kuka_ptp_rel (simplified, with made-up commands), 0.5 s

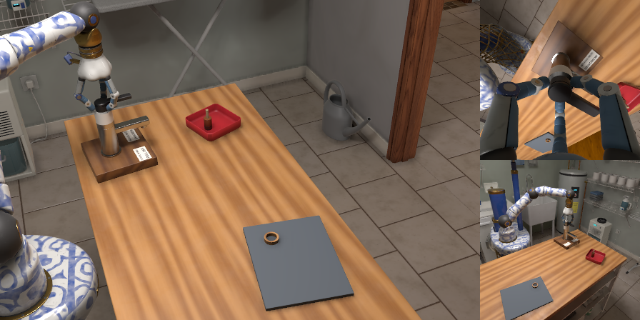R joints 81 -49 108 68 45 93 20, 288 477 1034, -1 -1 -100, 95 31 -1, 38, tips 0 -27 145, 24 14 145, -23 13 145. Torso joints 474. Base. Camera 401 -929 1847, 15 78 -60, 98 -21 -3

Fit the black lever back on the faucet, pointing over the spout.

PTP_REL {A1 1.11, A2 2.62, A3 -1.40, A4 -5.67, A5 -1.37, A6 6.22, A7 1.77}
GRIP(84.0)
SET_thumb({thumb_x 0.0, thumb_y -22.6, thumb_z 1.9})
SET_index({index_x 20.4, index_y 11.0, index_z 1.7})
SET_middle({middle_x -19.6, middle_y 11.8, middle_z 1.6})
